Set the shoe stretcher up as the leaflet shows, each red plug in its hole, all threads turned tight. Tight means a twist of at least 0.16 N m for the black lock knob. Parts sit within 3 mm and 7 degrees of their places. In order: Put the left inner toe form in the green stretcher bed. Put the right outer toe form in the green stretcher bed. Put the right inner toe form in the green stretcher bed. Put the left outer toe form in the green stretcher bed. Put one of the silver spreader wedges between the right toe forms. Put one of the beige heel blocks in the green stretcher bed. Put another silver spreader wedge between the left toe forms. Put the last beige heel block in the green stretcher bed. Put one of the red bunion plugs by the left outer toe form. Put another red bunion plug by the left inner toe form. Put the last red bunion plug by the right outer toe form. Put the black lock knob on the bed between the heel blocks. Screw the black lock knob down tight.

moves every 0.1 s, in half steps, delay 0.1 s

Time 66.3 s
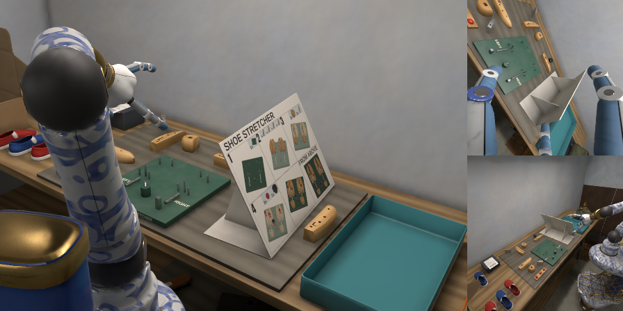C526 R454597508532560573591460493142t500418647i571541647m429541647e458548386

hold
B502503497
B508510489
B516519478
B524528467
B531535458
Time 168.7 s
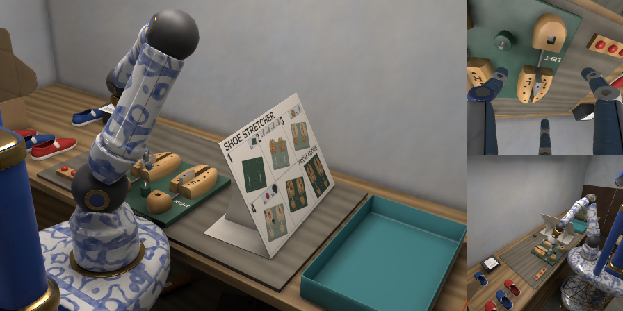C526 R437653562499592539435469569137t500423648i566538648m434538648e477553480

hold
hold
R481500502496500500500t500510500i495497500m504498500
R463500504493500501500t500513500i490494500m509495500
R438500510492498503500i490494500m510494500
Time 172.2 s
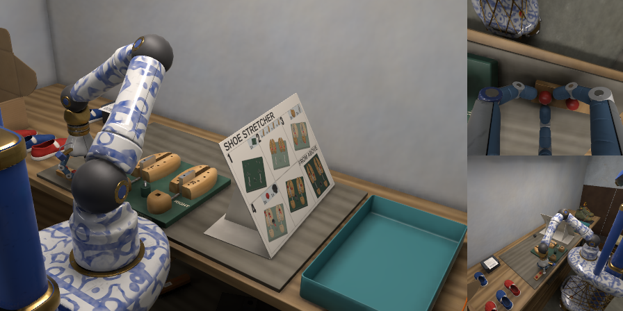C526 R397681567500600500435500576028t500477633i519511633m481511633e458577531

hold
R500500500t500502500i498498500m502499500
Rt500505500i496497500m504498500
hold
Rt500504500i495498500m504497500
Rt500504500i495498500m504497500
Rt500504500i495498500m504497500
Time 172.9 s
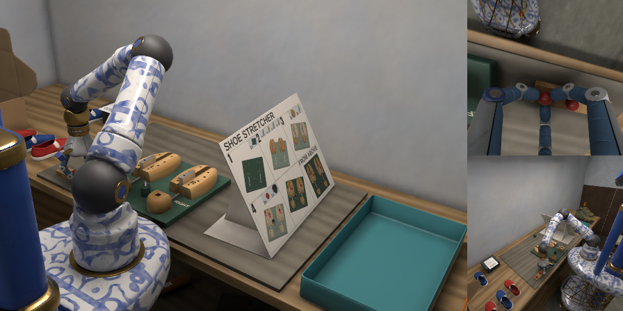C526 R397681567500600500435500576020t500482633i515508633m485509633e458577532

Rt500500499i499499499m501499499
R500502500500498500500t500501498i496498497m504498497
Rt500502497i495497496m505498496
Rt500504498
hold
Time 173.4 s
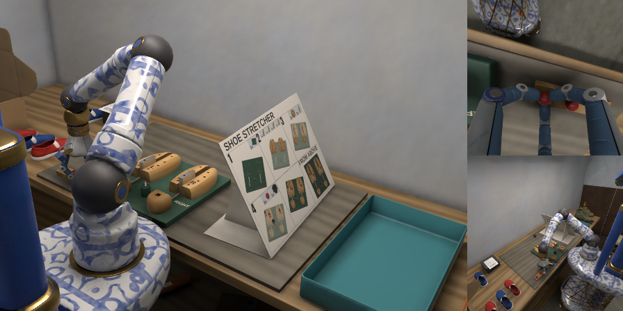C526 R397681567500600500434500575016t500483632i513508632m486508632e458577532

Rm505498498
hold
R501496498
R501478498
R501456503
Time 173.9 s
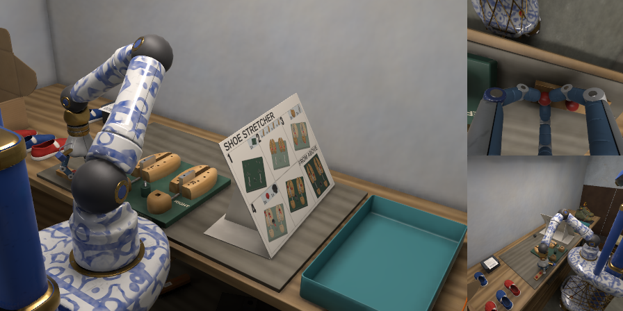C526 R397681567500600500434500575016t500484632i513508632m486508632e458577531

R501434521500498500500
R508420544500496500500
R527428570500490500500e516508499
R550448587500486500500e524524511
R584468579500484500500e539524505
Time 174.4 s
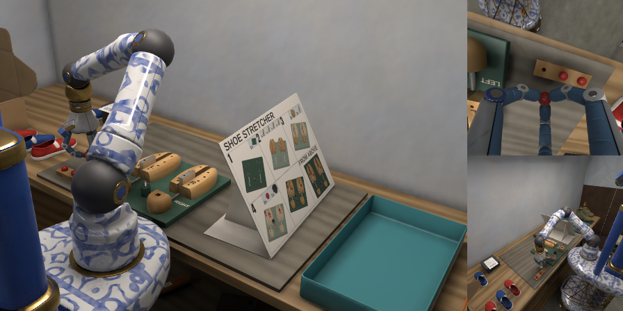C526 R400664575500600500431500572016t500484632i513508632m486508632e460574528

R608480553500484500500
R625490526500484500500
R627498502500484500500
R613506489500484500500e566500458
R597514486501486498500e559506464
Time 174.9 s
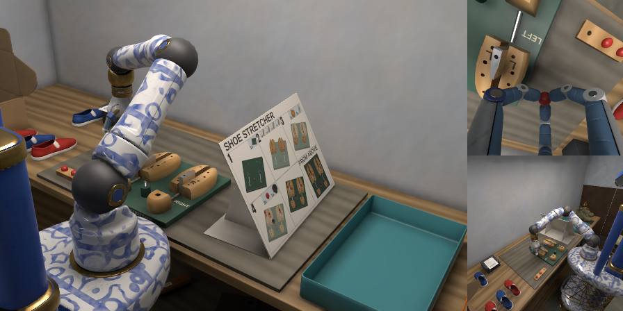C526 R428659587499600500421500561016t500484632i513508632m486508632e475577524

R569524490501492498500e539508478
R537526496500496500500
R516518499
hold
hold
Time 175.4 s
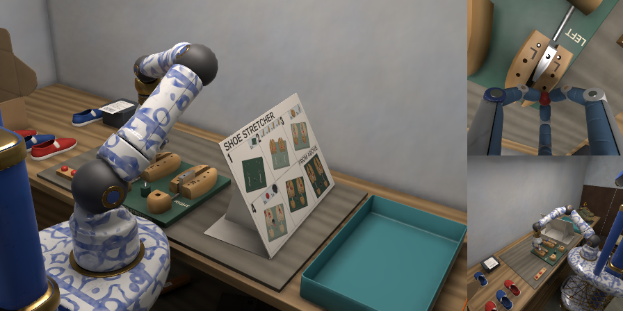C526 R444664585499600500417499555016t500484632i513508632m486508632e485579518

hold
R498508499501500498500
R499518497501502498500
R499524497
R500522500i496497498m505497497
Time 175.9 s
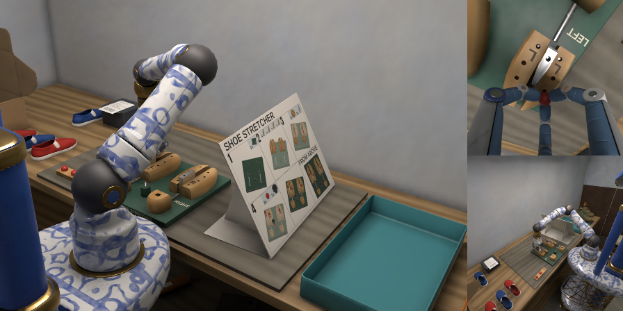C526 R444667585500600500417500556016t500484632i513508632m486508632e485579519

R500518500
R500514500
hold
hold
hold
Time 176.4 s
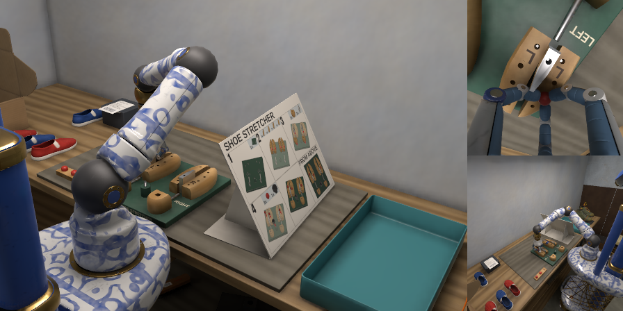C526 R444670585500600500417500556016t500483632i514507633m487508632e485580520

Rt500501499i497498498m502498498
Rt500500499i499500500m501500500
Rt500499500i501500500m499501500
Rt500499500i502501500m499501500
Rt500498500i502501500m498501500
Rt500497500i503502500m497501500
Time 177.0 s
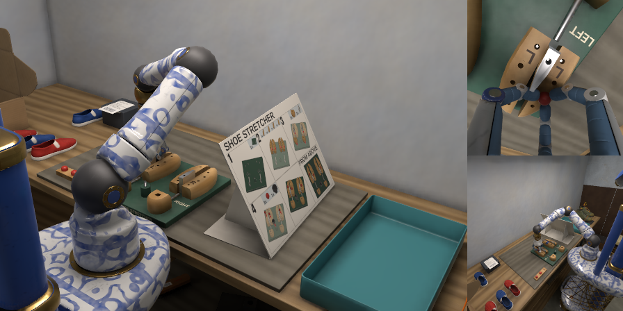C526 R444670585500600500417500556019t500482633i515508633m485509633e485580520

Rt500496500i503502500m497502500
Ri503502500m497502500
Rt500499500
hold
R500498500
R500494500
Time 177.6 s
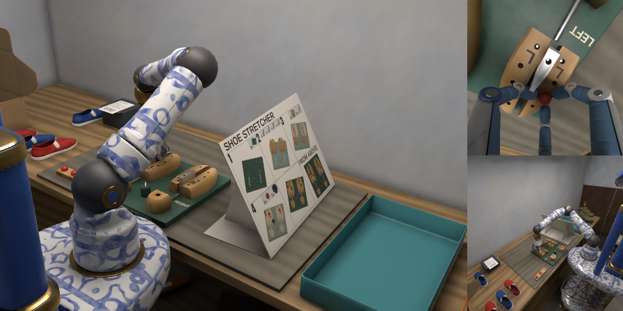C526 R444670585500600500417500556027t500478633i519510633m481511633e485580520

R500484500
R501468498
R491458496509500500500
R473456492525500498500e494454457
R450464485539500501500e487442443
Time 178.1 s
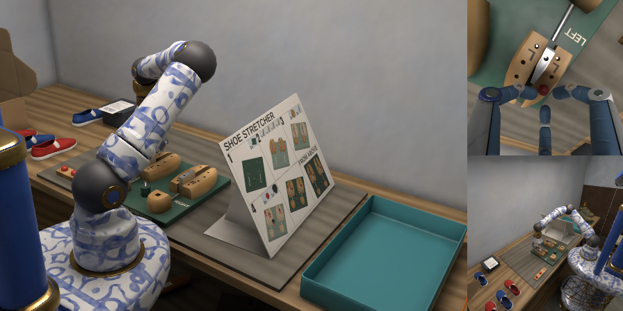C526 R443663585501600506417497556027t500478633i519511633m481511633e484577517

R430476480548500505500e473434439
R407488476541500511500
R391496473524498514500
R384504474507498512500
R381510475498498510500
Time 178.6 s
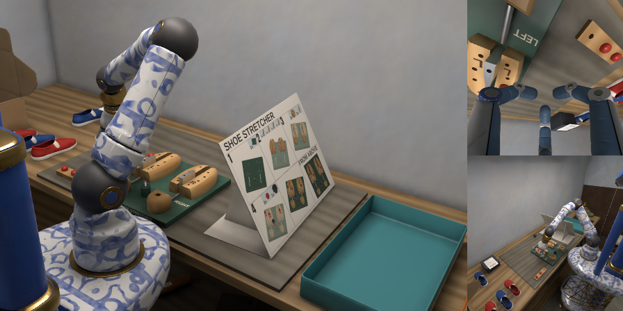C526 R419659580494593537418475551027t500478633i519511633m481511633e475562506

R389514479484498506500e459526563
R401520485468498498500e463552589
R417530490460498492500e452566597
R432538490458500487500e442570590
R455538492466500488500
